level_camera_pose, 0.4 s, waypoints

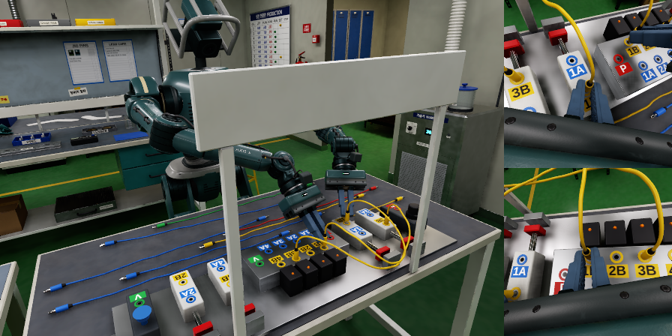R 153 451 676, 44 70 -57, -79 0 -61, 10. L 246 451 788, -9 69 -71, -99 0 13, 10. Base. Camera 530, -2 36 93, 100 4 0
R538613419544570443421500439010 L562613447491569429401500513010 B500500500

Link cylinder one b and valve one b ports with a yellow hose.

R538615419543570443421500439000 L562615447490570429401499513000 B499500500
